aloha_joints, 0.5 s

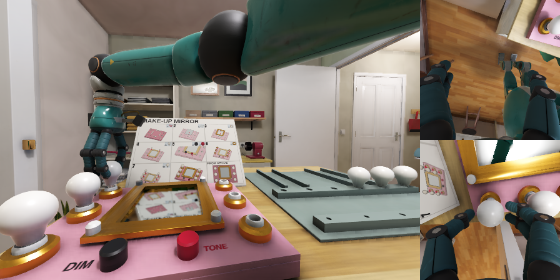R joints 118 12 -70 38 -91 95 67, 589 82 99, 0 0 -100, -96 27 0, 52, tips 0 -35 145, 12 34 146, -12 34 146. L joints 27 121 21 127 -52 90 -40, 320 301 218, 0 0 -100, 0 -100 0, 126, tips 0 75 145, 12 -74 147, -12 -74 147. Torso joints 416. Base. Head -20 2. Camera 186 -31 177, 94 -34 -3, -34 -94 0
[0.475, 2.104, 0.371, 2.224, -0.905, 1.575, -0.700, 1.00, 0.000, 0.075, 0.145, 0.012, -0.074, 0.147, -0.012, -0.074, 0.147, 2.064, 0.207, -1.214, 0.668, -1.593, 1.662, 1.177, 0.42, 0.000, -0.035, 0.145, 0.012, 0.034, 0.146, -0.012, 0.034, 0.146, 0.416, 0.000, 0.000, 0.000, -0.346, 0.028]

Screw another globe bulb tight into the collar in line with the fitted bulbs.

[0.476, 2.103, 0.370, 2.224, -0.906, 1.576, -0.700, 1.00, 0.000, 0.075, 0.145, 0.012, -0.074, 0.147, -0.012, -0.074, 0.147, 2.068, 0.205, -1.226, 0.665, -1.581, 1.657, 0.076, 0.42, 0.000, -0.035, 0.145, 0.012, 0.033, 0.146, -0.012, 0.035, 0.146, 0.416, 0.000, 0.000, 0.000, -0.346, 0.029]
